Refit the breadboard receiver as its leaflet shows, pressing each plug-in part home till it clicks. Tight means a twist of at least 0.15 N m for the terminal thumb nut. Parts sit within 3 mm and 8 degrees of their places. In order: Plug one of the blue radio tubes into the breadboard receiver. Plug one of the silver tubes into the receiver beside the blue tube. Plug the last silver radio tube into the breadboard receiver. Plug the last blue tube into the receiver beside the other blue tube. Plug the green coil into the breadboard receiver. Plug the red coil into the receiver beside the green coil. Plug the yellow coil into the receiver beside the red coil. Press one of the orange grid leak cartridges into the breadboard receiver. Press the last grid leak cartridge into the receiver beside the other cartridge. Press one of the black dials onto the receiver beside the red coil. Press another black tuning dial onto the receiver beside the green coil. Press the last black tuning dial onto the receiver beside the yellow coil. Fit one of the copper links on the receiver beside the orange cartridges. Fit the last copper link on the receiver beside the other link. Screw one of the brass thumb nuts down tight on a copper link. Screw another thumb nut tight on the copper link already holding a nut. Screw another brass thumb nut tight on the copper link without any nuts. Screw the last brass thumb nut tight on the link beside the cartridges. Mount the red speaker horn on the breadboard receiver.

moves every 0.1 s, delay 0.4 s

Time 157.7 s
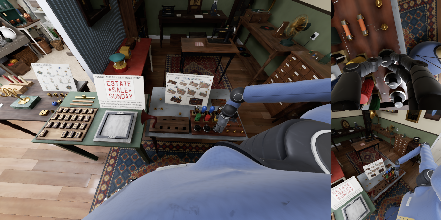C554 R609700356509599504465507407015t500481676i515520678m485517677e684554317 E480554

R499476499m500507501
R499481499
R499488499
R499493499e501498498
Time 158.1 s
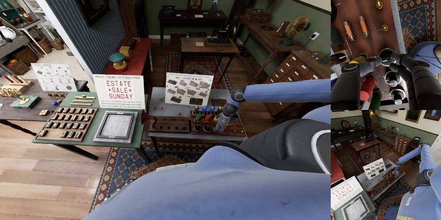C554 R609696356509599504465507407024t500476676i515524678m485522677e685554314 E480554

Rt500500501e500497499
hold
hold
R499500499
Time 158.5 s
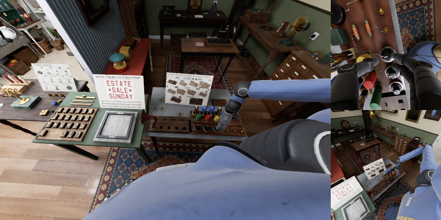C554 R609688357509599505465507407036t500470676i515529678m485529678e687554310 E480554

Rt500497501i500503501m500503501
Rt500482505i500517504m500518504
Rt500464505i500534504m500534504
Rt500448500i500551500m500551500
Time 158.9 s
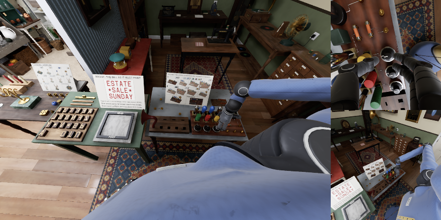C554 R609687356509599504465507407036t500470677i515529678m485529678e687553310 E480554

Rt500456496i500547496m500546496
hold
Rt500487496
hold
hold
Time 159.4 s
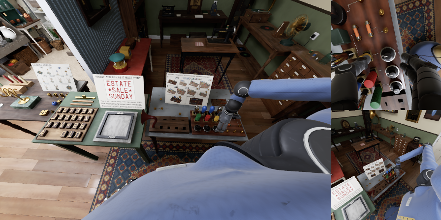C554 R609687356509599504465507407101t500437683i515560683m485560683e687553310 E480554

R504498503t500508500i500492500m500492500e504506490
R509496508t500512500i500488500m500489500e505506486
R512496508t500511500m500489500e505503486
R511495510t500509499i500490499m500490499e503499489
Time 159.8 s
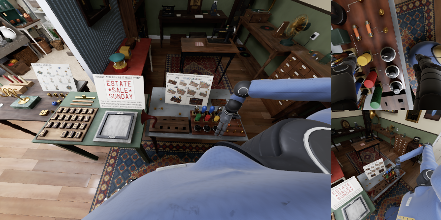C554 R609687356509599504465507407153t500409677i515590678m485590678e687553310 E480554

R514497511t500507499i500490499m500490499e502500490
R518497515t500506500i500489500m500489500e504501487
R522498516t500506500i500488500m500488500
R523498517t500507500i500488500m500488500
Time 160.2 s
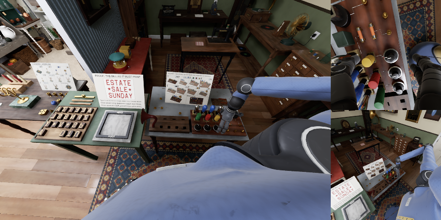C554 R612684359509599504465507407138t500419677i515579679m485579679e688552307 E480554

R522499518t500508500i500488500m500488500
R521500520t500508500i500488500m500488500
R521502520t500508500i500488500m500488500
R520503521t500508500i500488497m500488496
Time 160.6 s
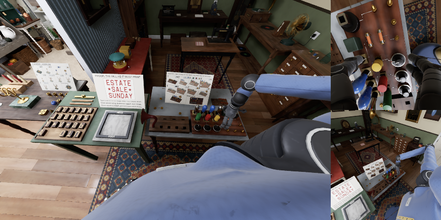C554 R620683366509599504465507407118t500427677i515567678m485567678e689552303 E480554

R518503522500499500500t500509500i500488491m500488490
R517503523500498500500t500510500i500487485m500487484
R515504525500496500500t500510500i500488485m500489486
R513505526500494501500t500511495i500490490m500489491
